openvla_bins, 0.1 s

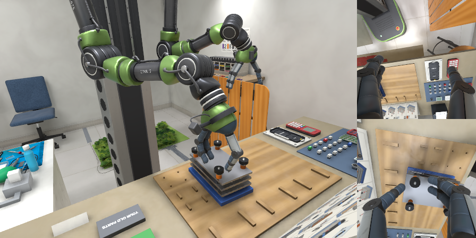R 100 106 531, 6 93 37, -68 -24 70, 46, tips 0 -32 145, 12 31 147, -12 31 146. L 286 -155 896, 7 92 37, 96 -16 22, 126, tips 0 75 145, 12 -74 147, -12 -74 147. Base. Camera 429, -7 -93 -37

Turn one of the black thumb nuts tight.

128 132 129 128 128 128 93 128 128 128 128 128 128 128 128 128 128 128 128 128 128 128 255 128 128 128 128 128 128 128 128 128 128 128 128
